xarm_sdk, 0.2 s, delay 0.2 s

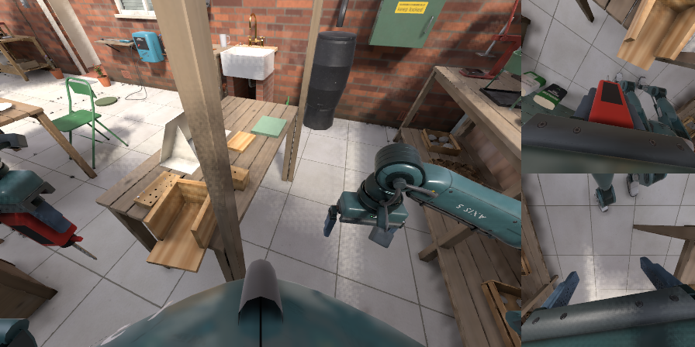R 331 -218 224, -1 -1 -100, 13 99 -1, 110. L 296 398 320, 0 -1 -100, 1 -100 1, 42. Base. Head 0 44. Camera 112 1 633, 72 0 -70, 0 -100 0
right.set_servo_cartesian([330.9, -217.7, 224.3, -179.6, -0.5, 172.4])
right.set_gripper_position(850)
left.set_servo_cartesian([295.7, 397.6, 320.4, 179.2, 0.2, 0.3])
left.set_gripper_position(323)
base.move(0.0, 0.0, 0.0)
head.move(0.0, 44.0)

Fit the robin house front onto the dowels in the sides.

right.set_servo_cartesian([330.7, -218.1, 224.2, -179.7, -0.5, 172.4])
left.set_servo_cartesian([295.6, 397.1, 321.6, 179.2, 0.3, 0.3])
left.set_gripper_position(246)
base.move(13.7, -64.1, 8.4)
